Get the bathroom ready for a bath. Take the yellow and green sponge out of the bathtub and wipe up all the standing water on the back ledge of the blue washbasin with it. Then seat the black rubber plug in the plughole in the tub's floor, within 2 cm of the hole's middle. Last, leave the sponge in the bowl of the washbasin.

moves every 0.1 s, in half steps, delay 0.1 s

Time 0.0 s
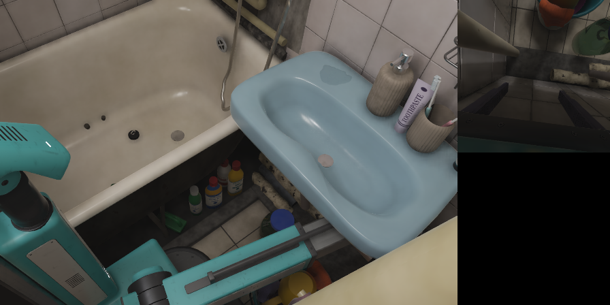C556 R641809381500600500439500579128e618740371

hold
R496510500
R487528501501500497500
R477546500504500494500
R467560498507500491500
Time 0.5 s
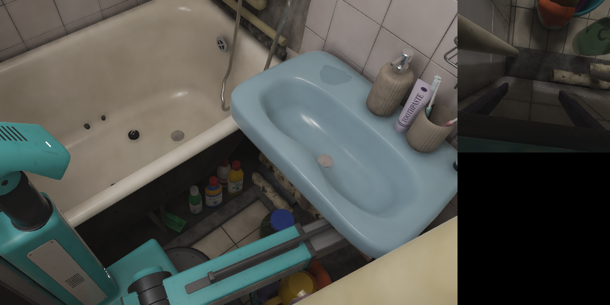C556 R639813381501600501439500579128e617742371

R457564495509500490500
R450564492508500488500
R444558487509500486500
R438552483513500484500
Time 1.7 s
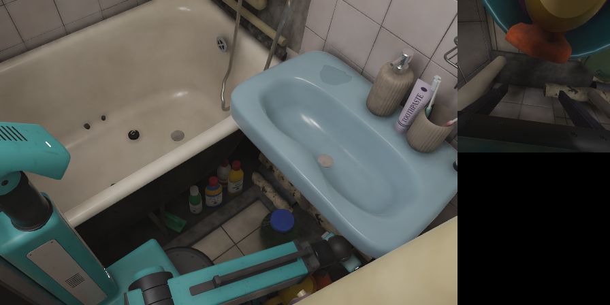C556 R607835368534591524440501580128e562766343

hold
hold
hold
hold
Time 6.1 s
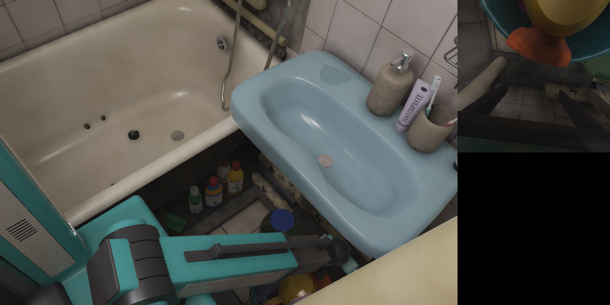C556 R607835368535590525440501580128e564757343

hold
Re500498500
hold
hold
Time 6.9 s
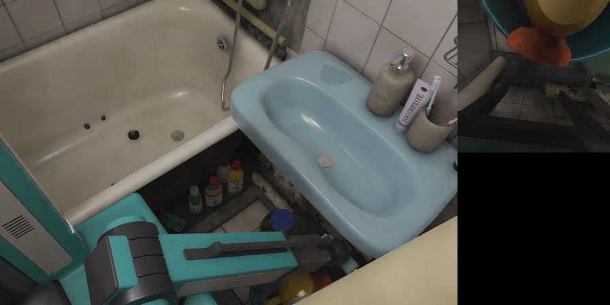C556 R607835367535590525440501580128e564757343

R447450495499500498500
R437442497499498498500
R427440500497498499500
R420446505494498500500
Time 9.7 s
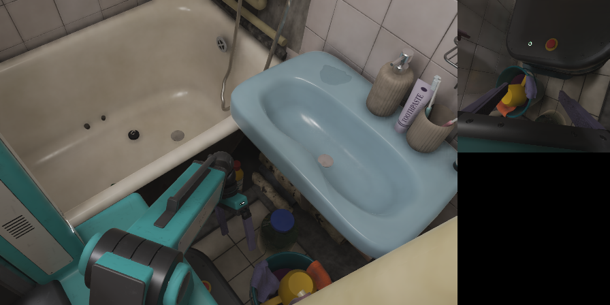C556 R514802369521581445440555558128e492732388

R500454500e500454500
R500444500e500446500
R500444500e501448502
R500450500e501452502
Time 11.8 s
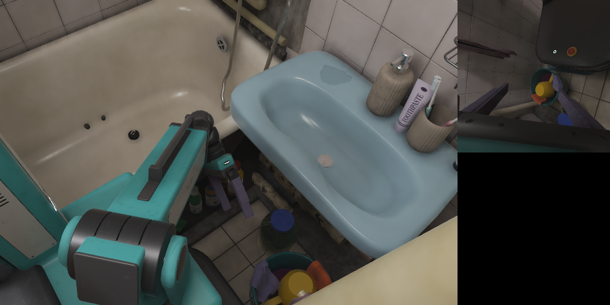C556 R512755374540566437459575552128e480699396

R483418577518506486500
R470424582524502489500
R460426580524498489500
R451426577522494489500
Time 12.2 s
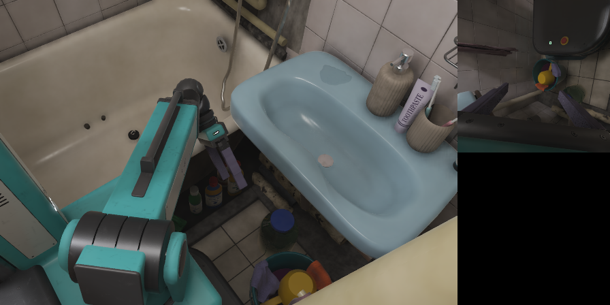C556 R507738390545570445468570563128e475683404

R445428575521490492500
R439434575521486498500
R432446574517480504500
R420472572511474511500
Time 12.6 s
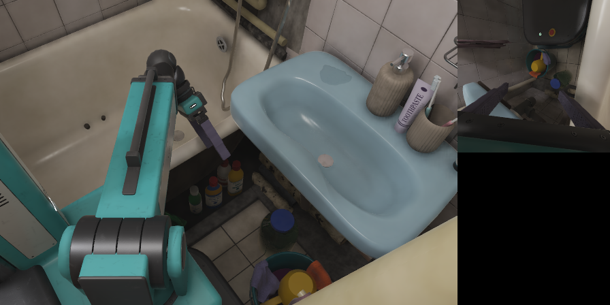C556 R495723406552576460465562571128e462668409

R411498569504470516500
R404522561498468518500
R401538554495468519500
R400550547491470521500
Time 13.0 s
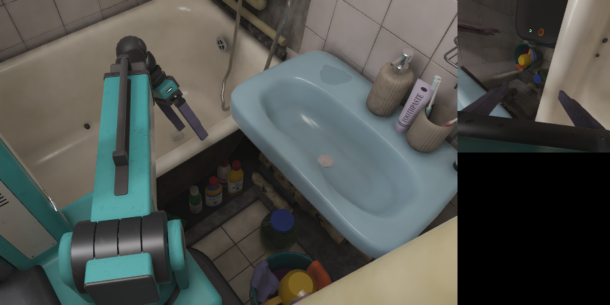C556 R476724419551582472444556562128e447663413

R403556542490470519500
R406560539491470516500
R409562535491472514500
R410566533487472511500
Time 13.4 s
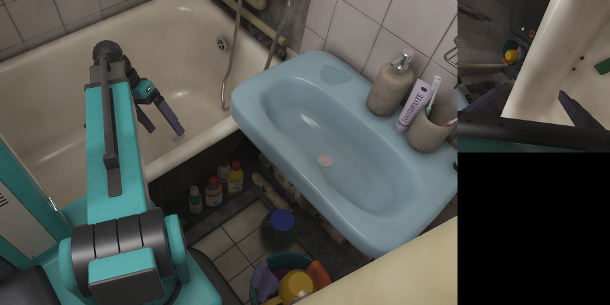C556 R456736428546586477426552543128e432670419

R413570531487472510500
R415574529488472507500
R420578527487474505500
R423580523486474501500
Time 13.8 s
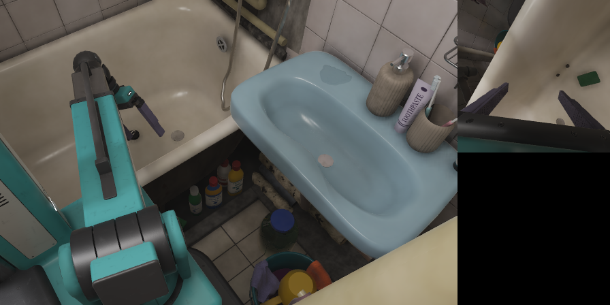C556 R437751434547586478417551522128e416682426

R426582520483474500500
R427584517482476498500
R429584517482478498500
R432578513482478498500
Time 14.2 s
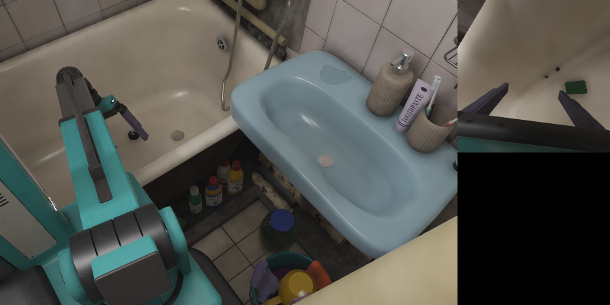C556 R422768438552582476415553500128e399700433

R440570510483482500500
R452556508486486501500
R465540505488490502500
R481520501
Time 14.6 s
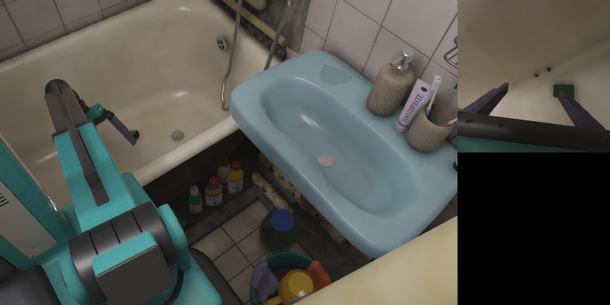C556 R410782440556579473417553483128e384716439

R494508500498498501500
hold
hold
hold
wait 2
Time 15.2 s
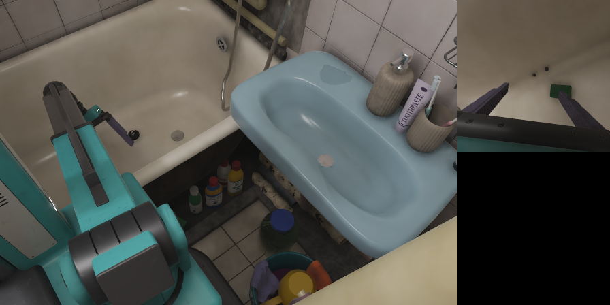C556 R409784440556578473417552481128e381719440

R500506500
R500518500e501518502
R500532500e500532500
R500544500e501544502
R500552500e501552502
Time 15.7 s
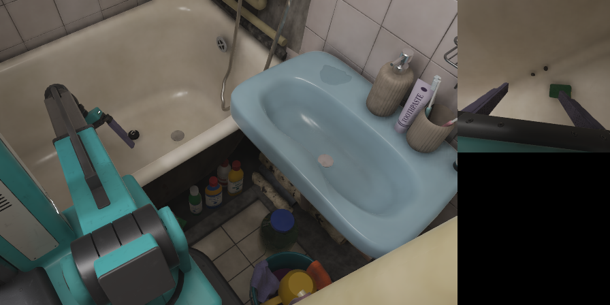C556 R409788440556578473417552481128e381723440

R500554500e501554502
R501550502e501550502
R501548502e501548502
R500546500e500546500
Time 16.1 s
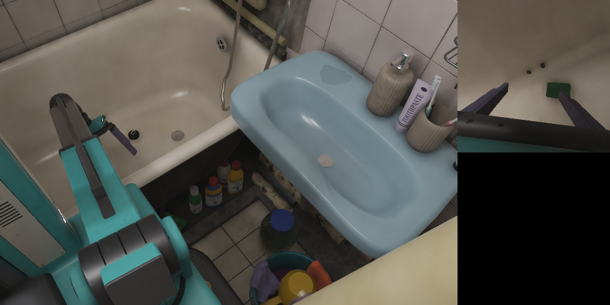C556 R409799440556578472417552481128e381733440

R500544500e501542502
R500542500e500542500
R500540500e500540500
R500538500e501538502
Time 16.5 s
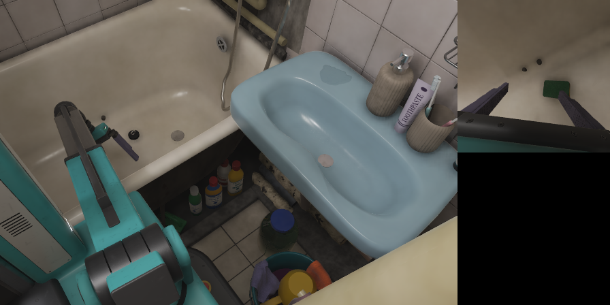C556 R409808441556578472417552481128e381743440

R500540500e501540502
R500540500e500542500
R500532500e500534500
R500520500
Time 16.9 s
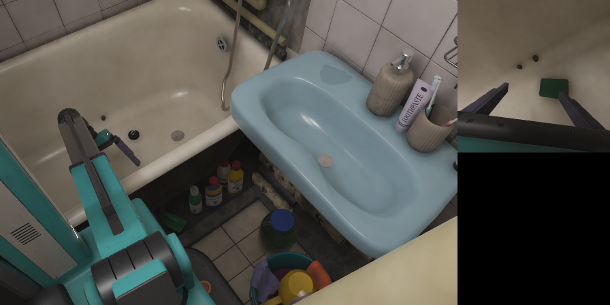C556 R409817440556578472417552481128e381752440

hold
hold
R500504500
R500508500e500508500
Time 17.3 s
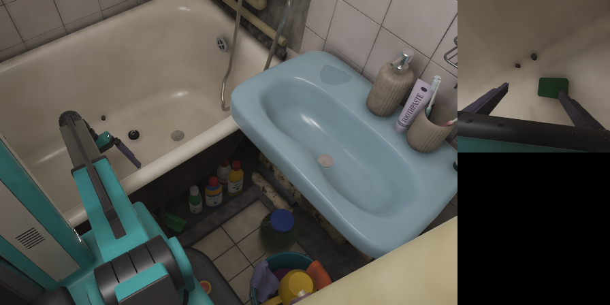C556 R409819440556578473417552481128e381754440

R500512500e500512500
R500510500e500510500
hold
hold
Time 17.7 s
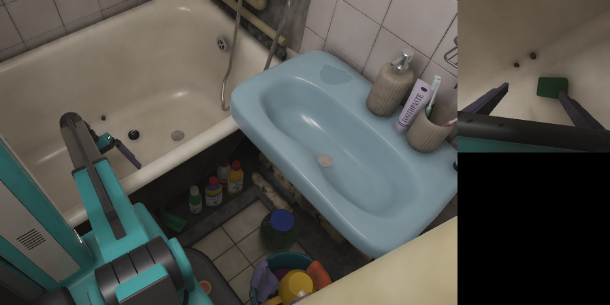C556 R409821440556578473417552481128e381756440

hold
R498498522507508508488
R495496547516514513473
R494494562521520515500
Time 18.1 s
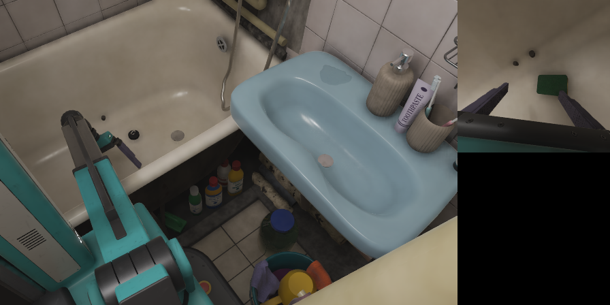C556 R408821444552581473415550486128e382755441

R491496566523520515460
R492498568525522514500
R493502565527522513476
R494504562527522513500
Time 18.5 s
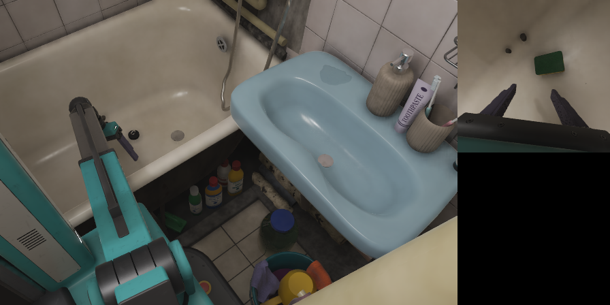C556 R407820457540590481409542507079e388749449

R493504560526522511489
R493506559528522511500
R492508557527522509490
R494510556527522509500
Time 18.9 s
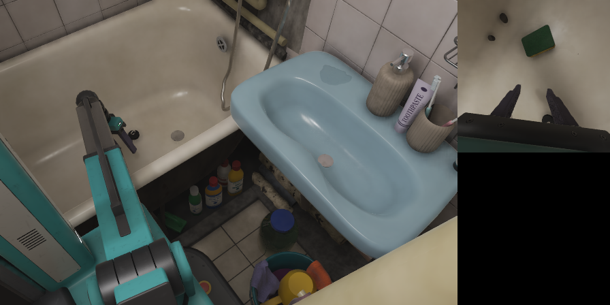C556 R405821470530595493409531529057e394746453

R494512556526522507492
R494512556528522506500
R493514559527522504493
R493516560527524504500
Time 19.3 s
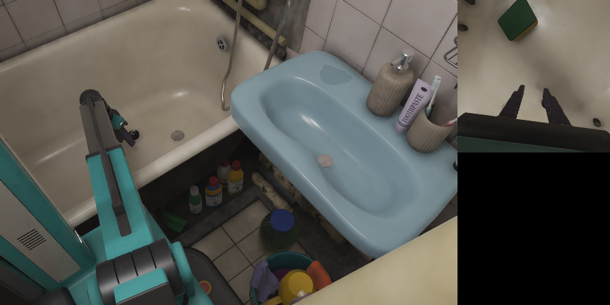C556 R404824482525597507415519548041e395747455

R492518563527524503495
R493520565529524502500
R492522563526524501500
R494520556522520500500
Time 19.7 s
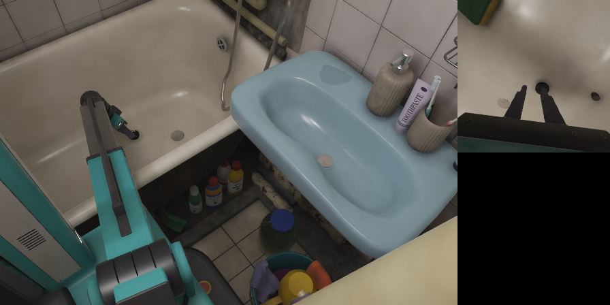C556 R402828495526594521425506565036e394752459

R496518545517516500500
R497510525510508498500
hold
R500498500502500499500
